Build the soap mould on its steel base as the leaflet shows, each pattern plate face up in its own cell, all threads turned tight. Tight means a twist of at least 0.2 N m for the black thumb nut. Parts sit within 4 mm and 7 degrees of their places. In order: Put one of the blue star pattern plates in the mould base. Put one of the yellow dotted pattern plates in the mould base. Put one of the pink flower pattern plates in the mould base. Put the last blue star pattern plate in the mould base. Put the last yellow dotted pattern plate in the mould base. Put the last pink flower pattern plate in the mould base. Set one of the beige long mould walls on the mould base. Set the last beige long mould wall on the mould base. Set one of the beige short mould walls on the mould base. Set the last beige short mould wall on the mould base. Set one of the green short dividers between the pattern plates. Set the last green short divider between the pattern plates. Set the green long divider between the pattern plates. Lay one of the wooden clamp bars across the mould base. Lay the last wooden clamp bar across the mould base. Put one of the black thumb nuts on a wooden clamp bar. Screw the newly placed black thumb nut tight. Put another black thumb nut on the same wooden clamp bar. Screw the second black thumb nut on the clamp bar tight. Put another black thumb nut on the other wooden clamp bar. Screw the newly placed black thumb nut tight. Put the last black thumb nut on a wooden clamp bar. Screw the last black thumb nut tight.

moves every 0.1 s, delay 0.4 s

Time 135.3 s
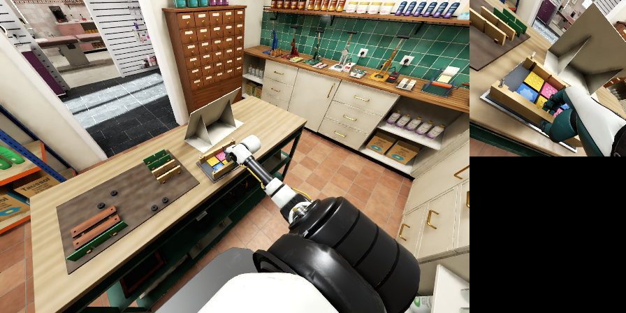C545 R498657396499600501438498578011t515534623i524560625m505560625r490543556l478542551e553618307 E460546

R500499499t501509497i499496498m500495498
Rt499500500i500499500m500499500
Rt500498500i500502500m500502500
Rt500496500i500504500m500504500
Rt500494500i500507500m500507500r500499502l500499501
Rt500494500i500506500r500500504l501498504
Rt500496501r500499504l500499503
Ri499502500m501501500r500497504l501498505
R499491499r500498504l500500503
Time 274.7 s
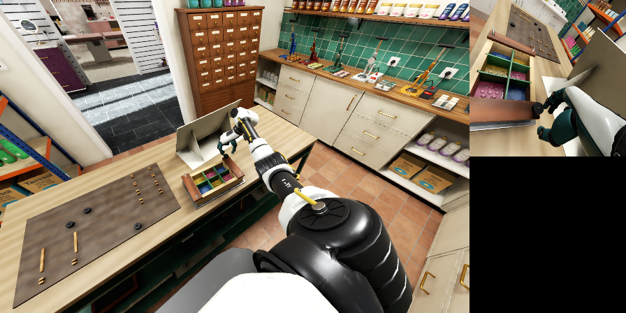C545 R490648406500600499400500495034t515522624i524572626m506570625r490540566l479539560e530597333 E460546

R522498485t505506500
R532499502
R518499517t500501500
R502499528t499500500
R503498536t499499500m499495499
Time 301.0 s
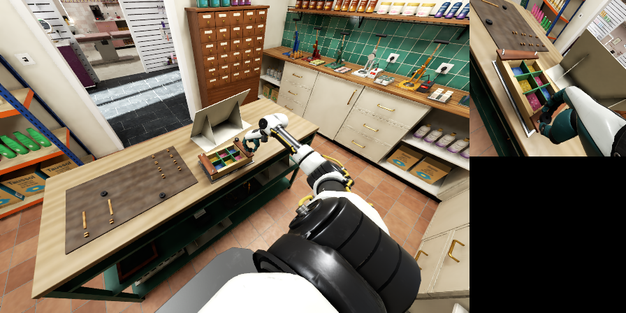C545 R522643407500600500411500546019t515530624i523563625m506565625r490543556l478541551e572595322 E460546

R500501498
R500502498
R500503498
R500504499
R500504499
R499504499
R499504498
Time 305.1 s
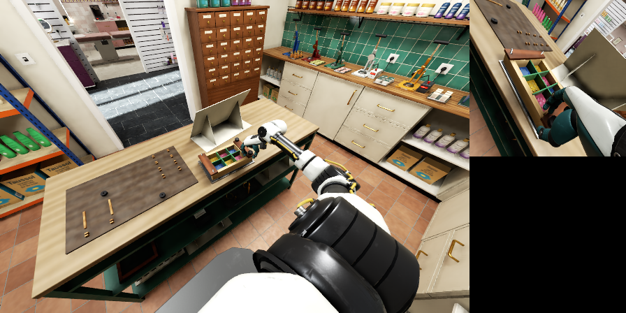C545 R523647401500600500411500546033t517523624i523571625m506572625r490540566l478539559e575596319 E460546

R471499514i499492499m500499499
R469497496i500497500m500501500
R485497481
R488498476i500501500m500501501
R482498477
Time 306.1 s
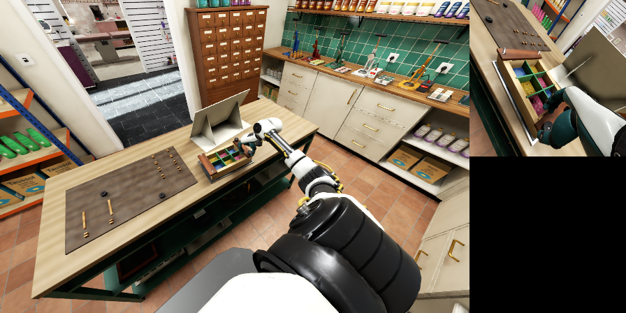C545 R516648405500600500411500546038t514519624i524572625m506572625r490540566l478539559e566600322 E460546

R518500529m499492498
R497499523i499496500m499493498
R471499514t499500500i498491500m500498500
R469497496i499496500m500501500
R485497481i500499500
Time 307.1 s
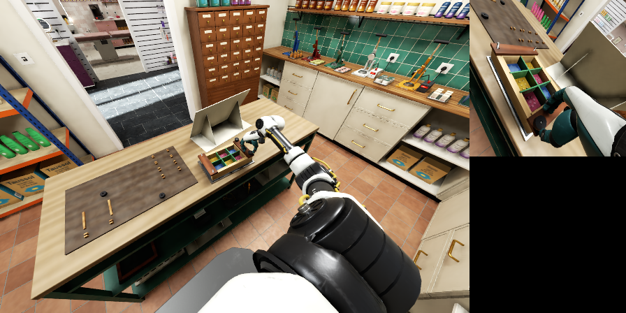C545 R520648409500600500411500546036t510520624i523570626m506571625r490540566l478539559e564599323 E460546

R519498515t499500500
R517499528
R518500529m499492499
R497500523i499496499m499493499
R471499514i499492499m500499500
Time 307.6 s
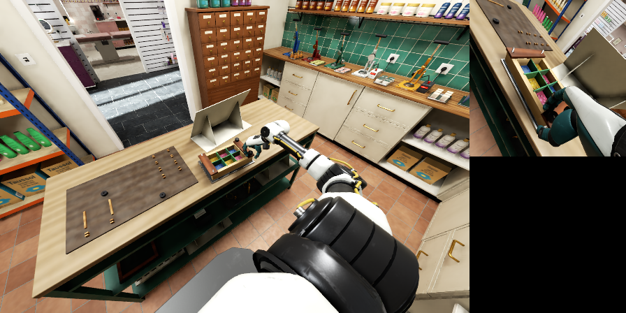C545 R524647402499600500411499546036t517523624i523571626m507577626r490540566l478539559e578594319 E460546

R469497496
R485496481i500499500
R488498476i500501500
R482498477i500501500
R498498476t506504500
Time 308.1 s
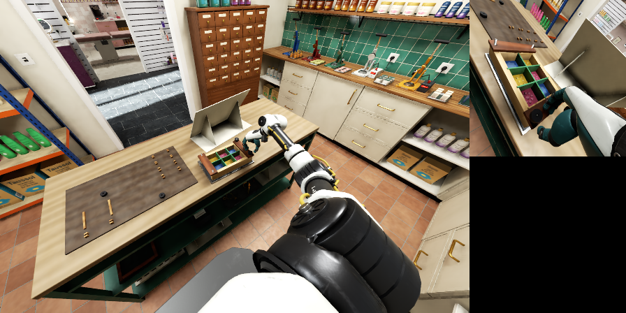C545 R521648413499600499411500546033t515523624i524571625m506570625r490540566l478539559e562597325 E460546

R522498477t505507500
R530499494t501502500
R520498515t499500500
R517499528
R518499529m498492498
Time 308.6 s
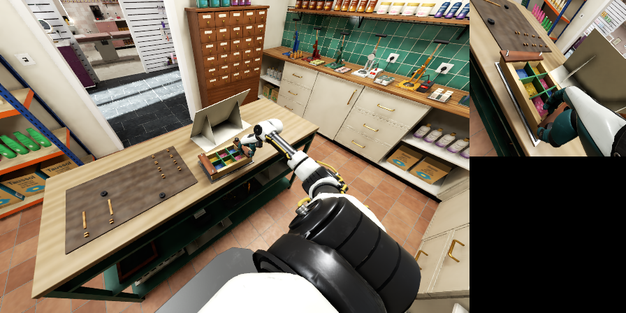C545 R519647403500600500411500546035t515521624i524572625m506571625r490540566l478539559e569600320 E460546

R497500523m499493498
R471499514i498492499m500499500
R468498496
R484496481i500499500
R489497476m500501500
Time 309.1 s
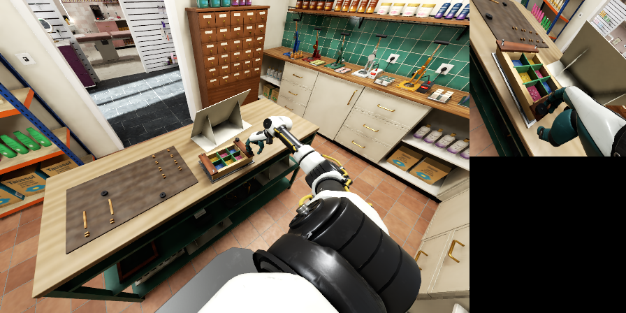C545 R529647410499600500411500546037t515522625i525577626m506571625r490540566l478539559e571595323 E460546

R482498477t505502500
R499498476t507505500
R522498477t505508499
R530498495t501503500
R519499515t499500500
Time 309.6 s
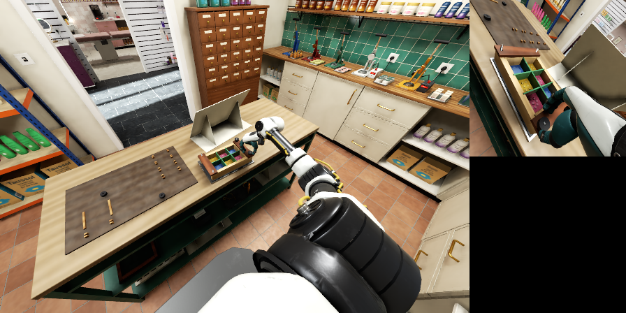C545 R518648407500600500411500546039t511517625i524571625m506571625r490540566l478539559e566599322 E460546

R517499528
R522500528t499499500m499492498
R519499518m499493499
R510499506i498491499m500498500
Rm500501500
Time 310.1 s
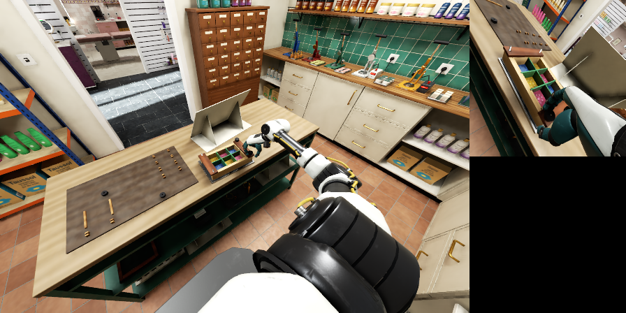C545 R525647405499600500411499546036t516523624i524571625m507578627r490540566l478539559e575595321 E460546

Ri500499500
Ri500501500
hold
hold
R499499500
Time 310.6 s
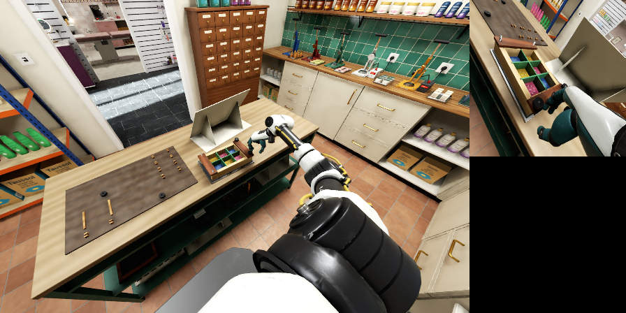C545 R530648411500600500411500546033t515522624i523570625m506571625r490540566l478539559e570594324 E460546

hold
hold
R499498498
hold
hold
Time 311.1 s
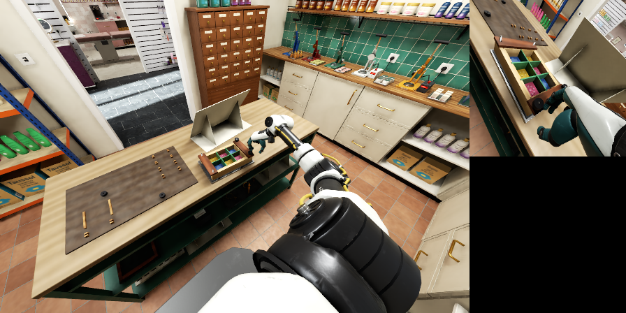C545 R530648411500600500411500546034t515522624i523571625m506571625r490540566l478539559e570594324 E460546

R478498504
R460499506
R464498497
R485498483
R489498476
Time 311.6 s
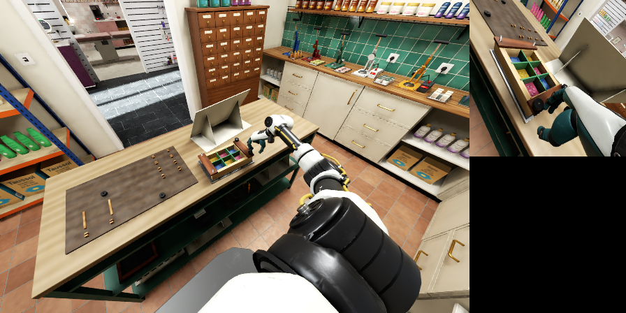C545 R530648411500600500411500546034t515522624i523571625m506571625r490540566l478539559e569594324 E460546

R483498476t506503500
R499497475t509507500
R521498477t507510499
R529499494t502503499
R519499515t499500500
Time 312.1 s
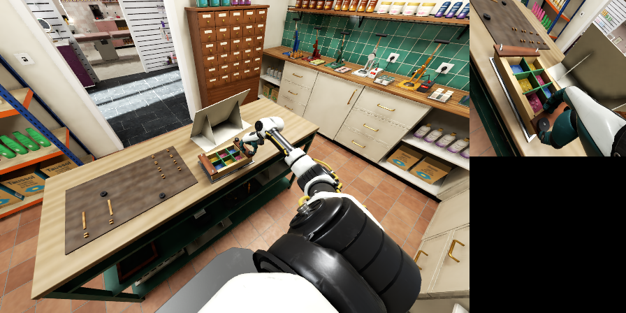C545 R518648407500600500411500546041t509515625i523571625m506571625r490540566l478539559e565599322 E460546

R517499528t498498500
R518499529m499494499
R497499523m499494499
R471499514i499493499m500499500
R469497496
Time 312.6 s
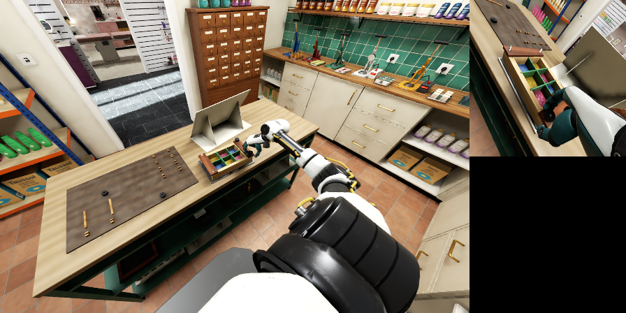C545 R525648406499600500411499546036t517523624i523572625m507577626r490540566l478539559e575595321 E460546

R484496481i500499500
R488497475i500501500
R482497476
R499498476t507506500
R523498478t505509500
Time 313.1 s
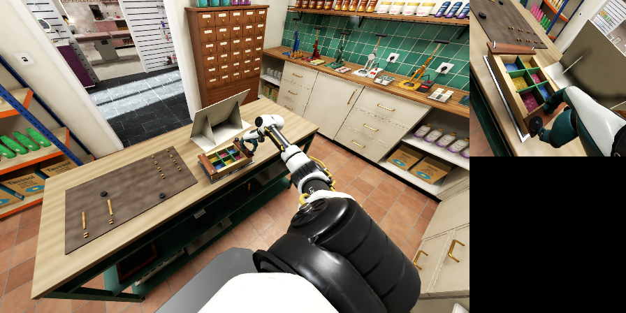C545 R520648411500600500411500546035t512521624i524571625m506571625r490540566l478539559e561599325 E460546

R529499494t501503500
R519498515t499500500
R517499528
R518499529m498494499
R496499523i499496500m499494499
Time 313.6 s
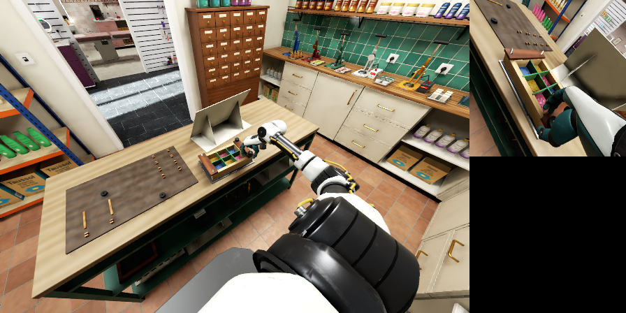C545 R523648401500600500411500546034t517523624i524572625m507572625r490540566l478539559e575597319 E460546

R471499514i499493500m500499500
R470498496
R487497480
R489497474i500501500m500501500
R481498476i500501500
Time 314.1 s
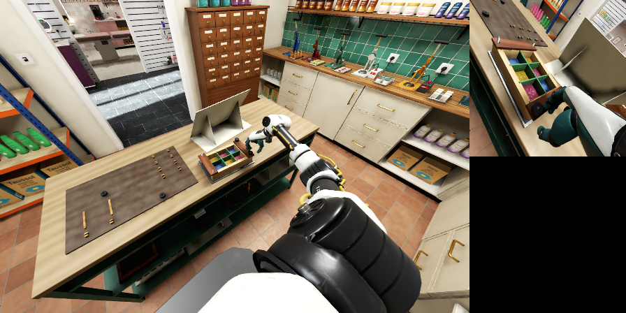C545 R526648412499600499411500546034t515522624i524572625m506570625r490540566l478539559e567596324 E460546

R496498477t507503500
R520498478t507508500
R529498494t501502500
R520499514
R517499527
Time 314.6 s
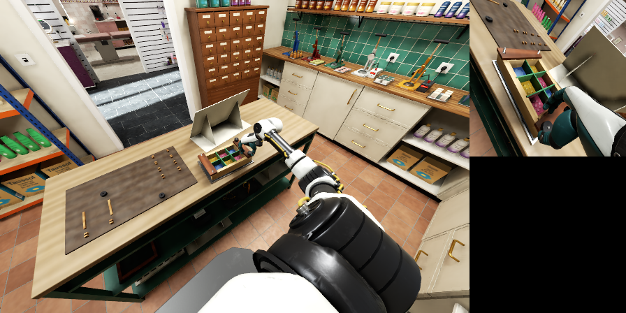C545 R516648405500600500411500546038t513518624i524572626m506572625r490540566l478539559e566600322 E460546

R520499530m498494499
R507499523t499500500m499493498
R488499512i498491499m500498500
R478498493i499496499
R482497479i500499499m500501500
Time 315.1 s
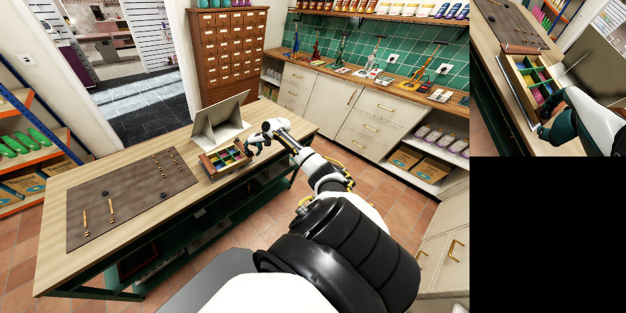C545 R527648408499600500411499546038t516523624i526578626m507574626r490540566l478539559e573595322 E460546

R491498480i500501500m500501500
R497498490
hold
hold
hold
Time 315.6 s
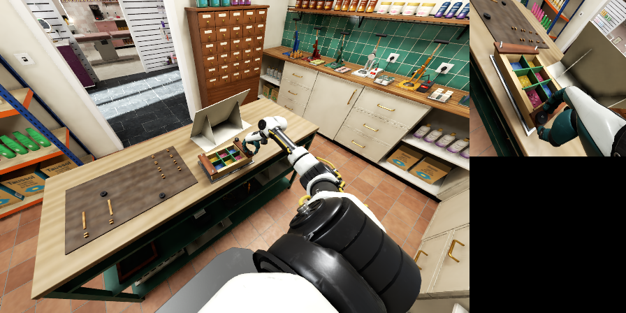C545 R522648408500600500411500546033t515522624i523570625m506571625r490540566l478539559e567598323 E460546

hold
hold
hold
hold
hold
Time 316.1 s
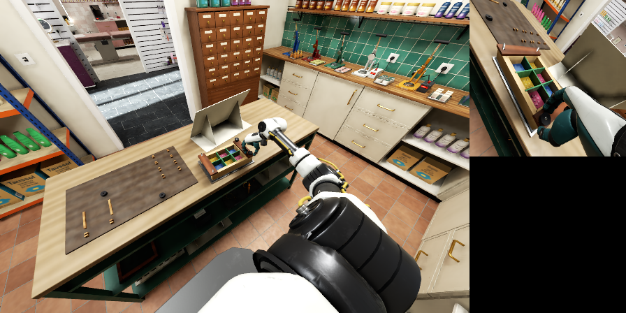C545 R522648407500600500411500546034t515522624i523571625m506571625r490540566l478539559e569598322 E460546

R500498498
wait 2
R500498499
hold
Rt500505500i500495500m500495500
hold
Rt500505500i500495500m500495500
Rt500504500i500495500m500495500
Rt500504500i500495500m500495500
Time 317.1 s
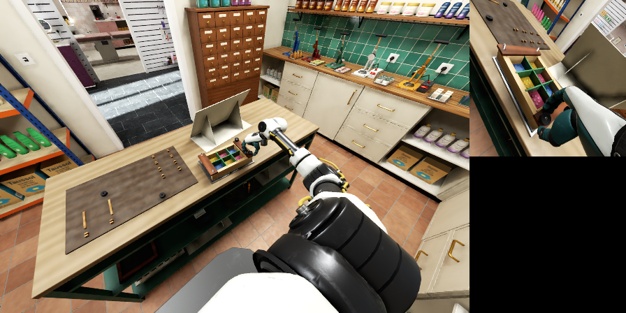C545 R522648407500600500411500546034t515523624i523571625m506571625r490540566l478539559e569598322 E460546

Rt500499500i500495500m500495500
Rt500501500i500499500m500499500
R500499499t501512496i499495498m500495497r500500499l501500499
Rt502524492i499491496m499490495r500500497l501500497
Rt503530489i498487495m499486494
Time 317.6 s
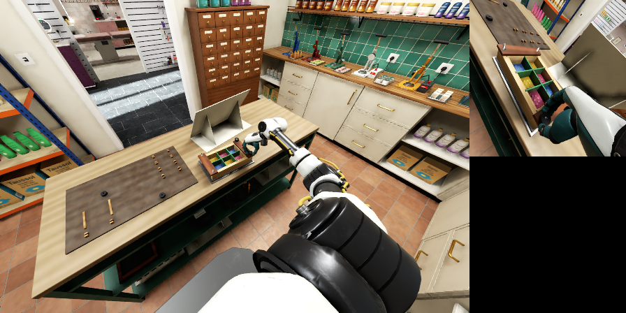C545 R522648407500600500411500546021t515528625i524564626m506564626r490540566l478539559e569597322 E460546

Rt502527490r500500497l501500497
Rr500500497l501501497
hold
Rr500500497l500500498
Rr500501497l500500498
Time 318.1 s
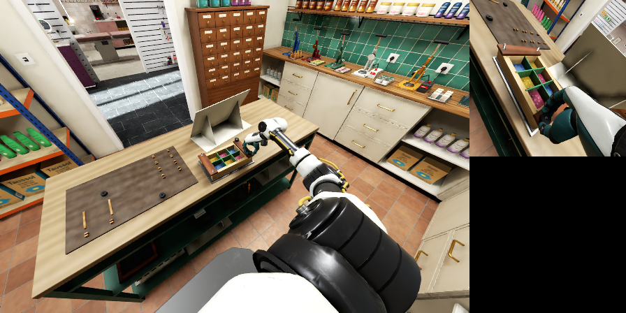C545 R522648407500600500411500546017t516530624i524562625m506563625r490540563l479539557e569598322 E460546

hold
R499498499500501500500
R499498499500504500500t501526490r500501498l500501499
R499498499500509500500
R500498499500517500500
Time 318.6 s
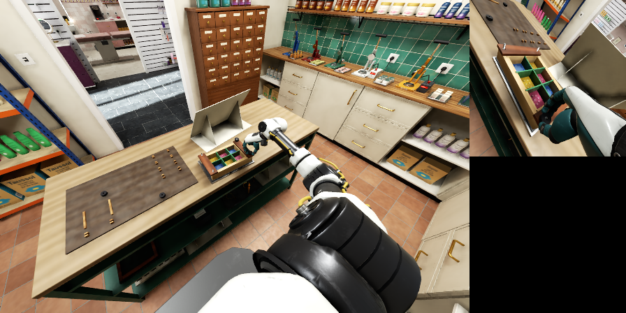C545 R522648407500600500411500546017t516530624i524562625m506563625r490540559l479540553e569598322 E460546

R500498500500524500500m500486494r499501499l500501499
R500498500500529500500
R500498500500532499500
R500498500500533499500
R500498500500533499500t506526490m499484493r500501499
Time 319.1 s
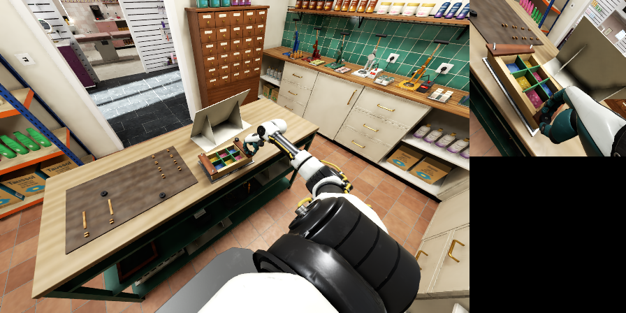C545 R522648407499600500420500559017t514530624i524561625m506564626r490541557l479541552e571598320 E460546

R501498500500532499500
R501498500500532499500t509526490i498490497
R501498500500525499500
R501498500500517499500
R502498499500512499500t511527489
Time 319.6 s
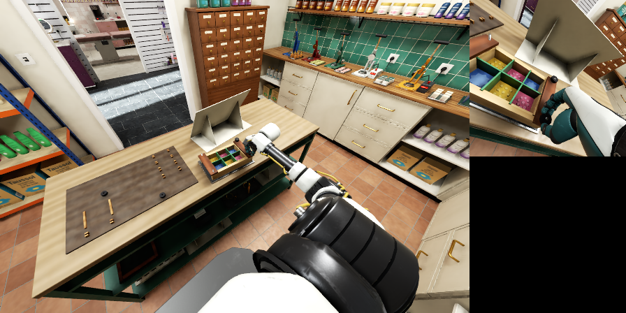C545 R522648407499600500461500592017t511531624i524560624m507564626r490542556l478541551e571604314 E460546

R502498499500512499500
R502498499500512499500
R502498499499511500500t512527489m498483492
R502498499499511500500
R502498499499511499500t513527489i498491496
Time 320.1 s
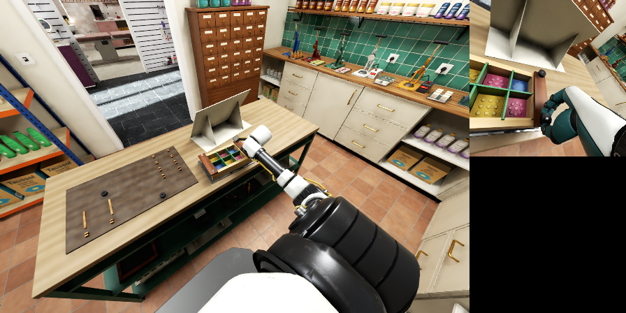C545 R522648407499600500494500600016t510530624i524559625m508564626r490543556l478542551e563611312 E460546

R500498498500498500500
hold
Rt513528489m497483492
hold
R500498499
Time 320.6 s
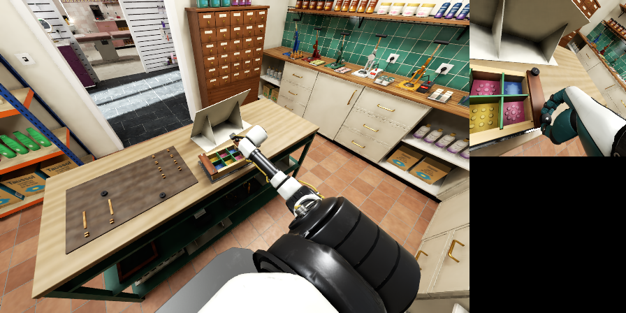C545 R522648407499600500511500599016t511530624i524559624m508564626r490543556l478542551e558614312 E460546

Rt509521493i498493497m499487494
Rt503507498i499498499m500496498
Rt500499500i500501500m501501500
Rt500497500i500503500m501503500
Rt500496500i500505500m500505500
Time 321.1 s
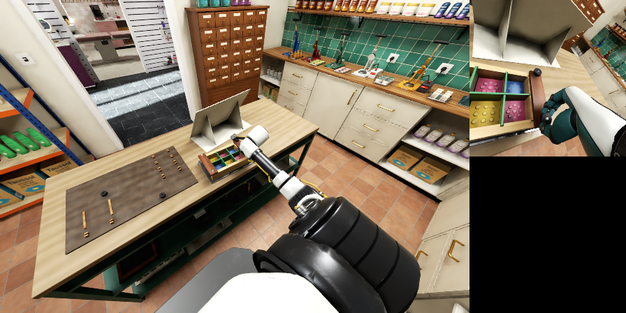C545 R522648407499600500504500600017t514530624i524560624m505565625r490543556l478542551e559613312 E460546

Rt501492500i500510501m500508500r500499504l500499504
Rt501494500i500511501m500505500l500499503
Ri500506501m500502500r500498507l501498505
R498496498m500499500r500500504l500500503
R493486498500496500500i500499500r500500503l500500503
R484476498500491500500t501500501r500500502l500500502
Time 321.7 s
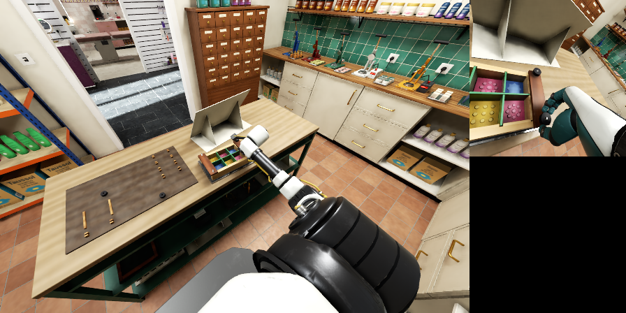C545 R522648407499600500504500600029t514525624i524566625m506571626r490542557l478541552e559613312 E460546

R467478497500480500500r500500502
R452489494500471500500r500500502l501500501
R442497493500466500500l501500501
R441498493500465500500r500499501
R441498494501464500500r500499501l500499501
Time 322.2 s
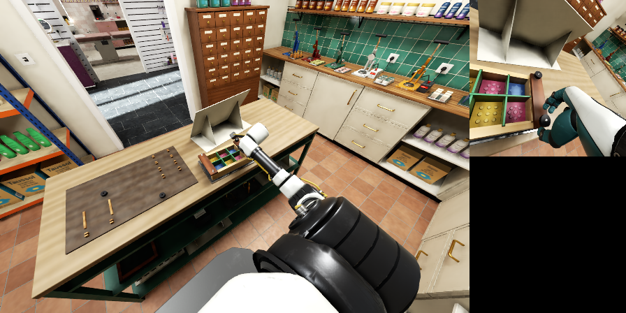C545 R519644407499600500499500600036t514521624i524572626m506572626r490541563l478540557e559612313 E460546

R442498494501464500500
R445499494501466500500
R450498494500469500500
R461498494500475500500
R473497496501483500500
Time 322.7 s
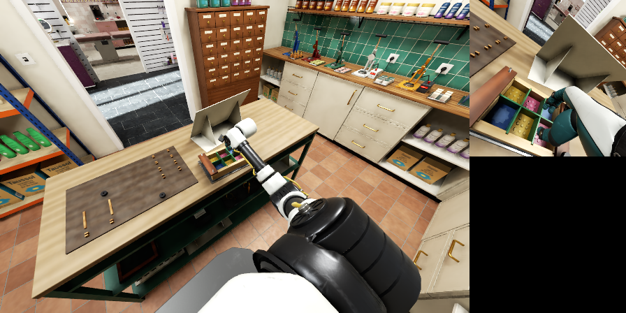C545 R494641404500600499447501585036t515521625i524572626m506572626r490540566l479539559e543614316 E460546

R487498497501491500500
R496498498
hold
hold
B501501503
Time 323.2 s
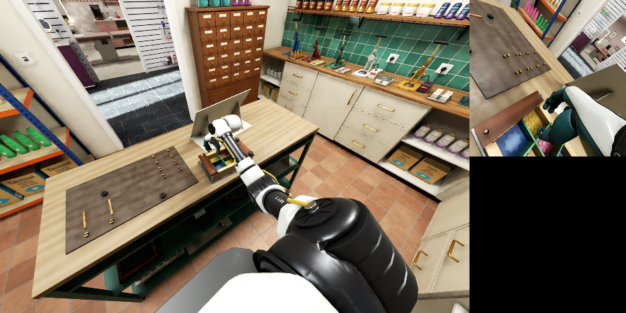C545 R472641402501600499414501551036t515521625i524572626m506572626r490540566l478539559e525611321 E460546

B504503512
B509507526
B514510540
B518514553
B521517562
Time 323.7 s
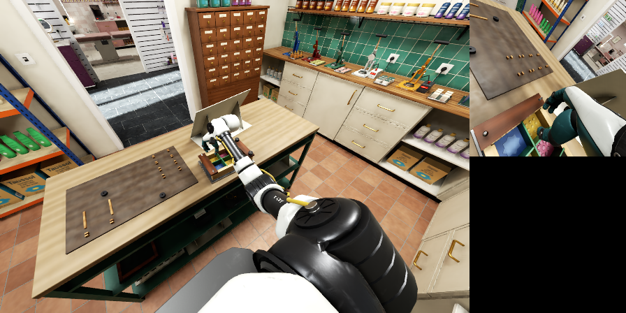C545 R471641402500600500413500549036t515521625i524572626m506572626r490540566l478539559e524610322 E460546

B524519571
B525521576
B526522580
B526522580
B525521577
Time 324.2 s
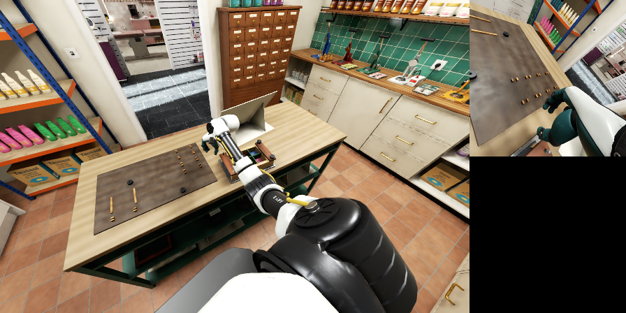C545 R470641402500600500413500549036t515521625i524572626m506572626r490540566l478539559e523610321 E460546

B524520572
B521517563
B518514553
B513511541
B509507528
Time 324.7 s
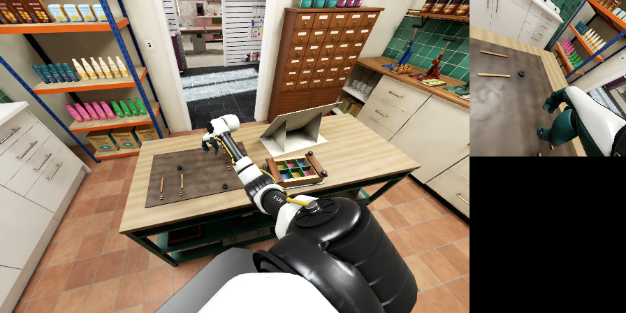C545 R471641402501600500413501549036t515521625i524572626m506572626r490540566l478539559e524610321 E460546

B504503514
hold
hold
hold
hold
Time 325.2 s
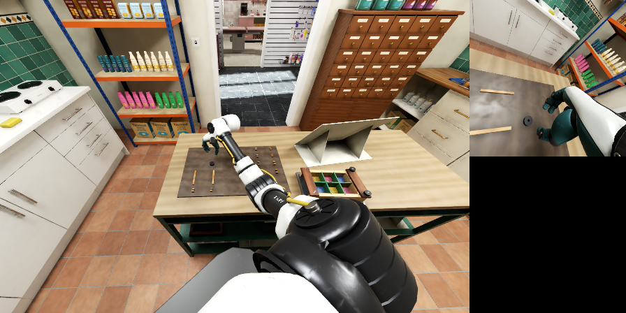C545 R472641402501600500413501549036t515521625i524572626m506572626r490540566l478539559e525611321 E460546

hold
hold
hold
hold
hold
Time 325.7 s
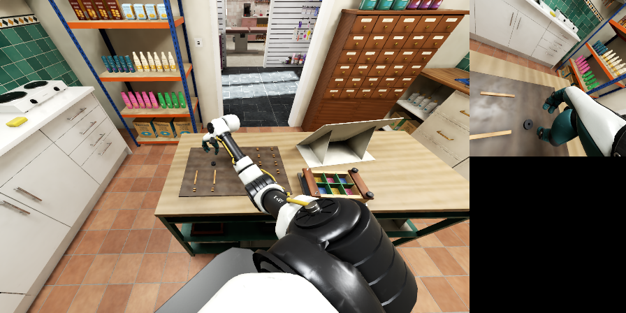C545 R471641402500600500413500549036t515521625i524572626m506572626r490540566l478539559e523610321 E460546

hold
R500508498
R500518498
R501528497
R501530497
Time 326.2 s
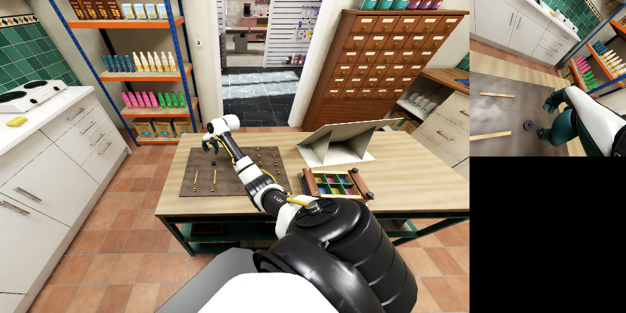C545 R471641402500600500413500549036t515521625i524572626m506572626r490540566l478539559e524610321 E460546

R501526497
R501518498501499501500
R500508498
R500502498
hold
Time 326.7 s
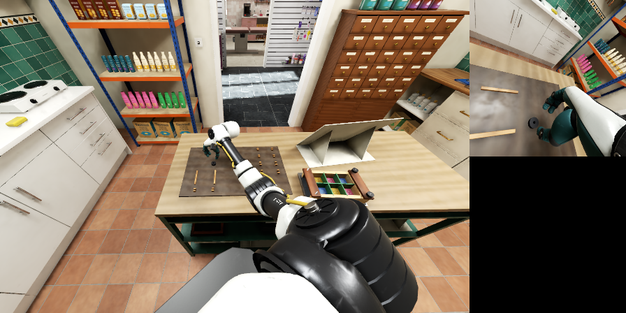C545 R471651402501600500413501549036t515521625i524572626m506572626r490540566l478539559e524612319 E460546

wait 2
R500506499
R500515499500500499500
R499519498
R499514499
R500507499500501500500
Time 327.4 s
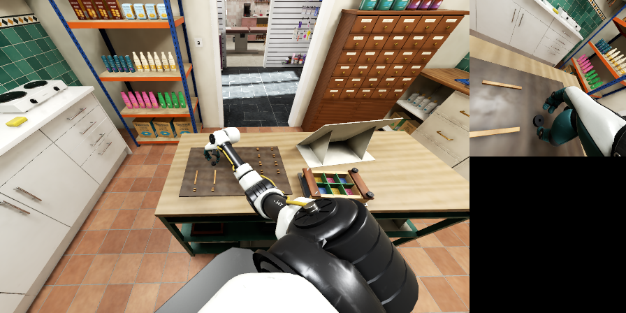C545 R471657402500600500412500548036t515521625i524572626m506572626r490540566l478539559e524613318 E460546

hold
hold
Rt500506500i500494500m500495500
hold
Rt500506500i500494500m500494500
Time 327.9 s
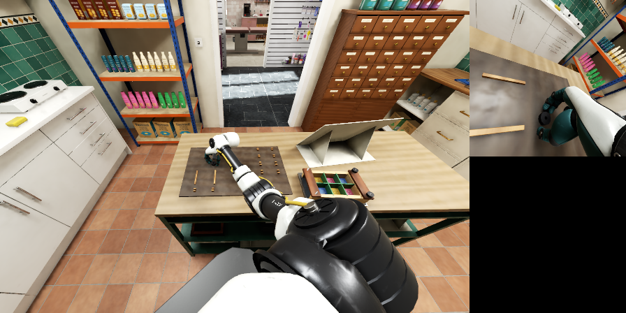C545 R471664402501600500413501549036t515521625i524572626m506572626r490540566l478539559e522613318 E460546

Rt500506500i500494500m500494500
Rt500503499i500498499m500499499
Rt500507498i499497499m500497499r500500499l501500499
Rt501513496i499495498m500495497r500500497l501500497
Rt501514496i499493499m500493498
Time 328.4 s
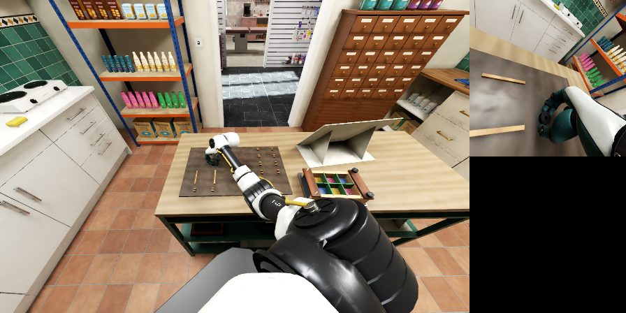C545 R471664402500600500413501549024t515527625i524566626m506567626r490540566l478539559e522613318 E460546

Ri499493498r500500497l501500497
Rr500500497l501501497
Rm499493497
Rr500500497l500500498
Rl500500498
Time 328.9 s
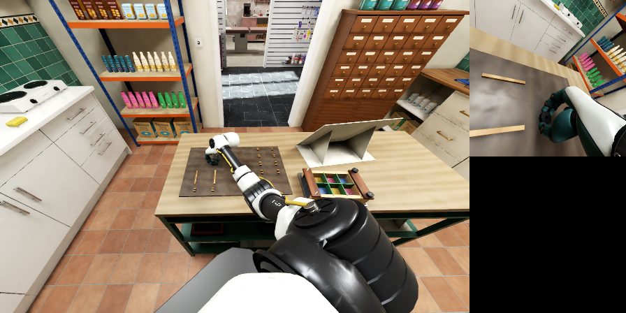C545 R471664402500600500413501549019t515530624i524564625m506565625r490540564l479539557e522613318 E460546

Rm500494498r500501497
hold
Rr500501498l500501499
R500493499
R500483499
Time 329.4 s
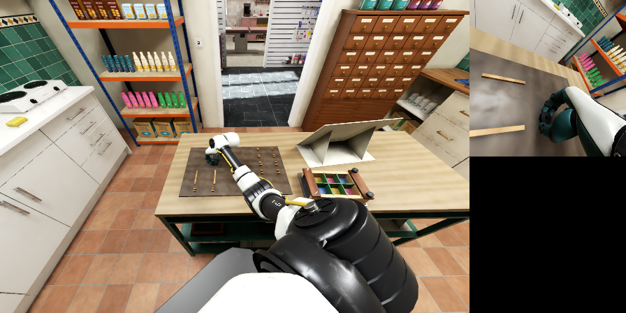C545 R471664402500600500413501549018t515530624i524563625m506564625r490540559l479540553e522613318 E460546

R500469499r499501499l500501499
R499456499
R506450501500497500500
R517452505500492500500r500502499
R532463510500486500500
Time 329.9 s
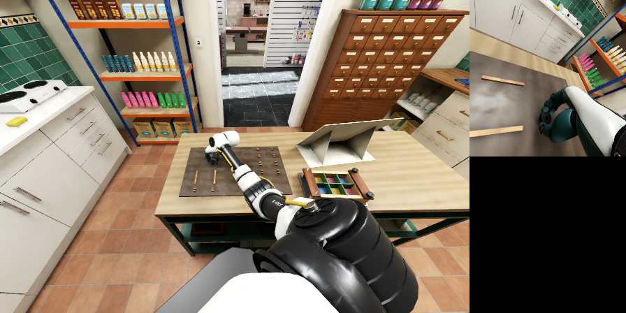C545 R471660402500600500413500549019t515530624i524563625m506564625r490541557l479541552e523613318 E460546

R543481514500481500500
R544493514499481500500
R535497511499485500500
R520497506500490501500
R509498501
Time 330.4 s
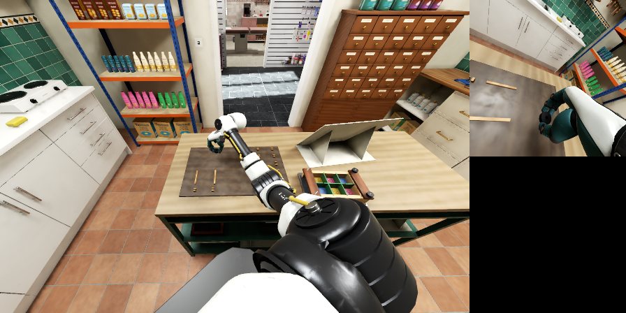C545 R479641405501600500407501538018t515530624i524563625m506564625r490543556l478541551e530608324 E460546

R502498499500499500500
hold
hold
hold
B496497494
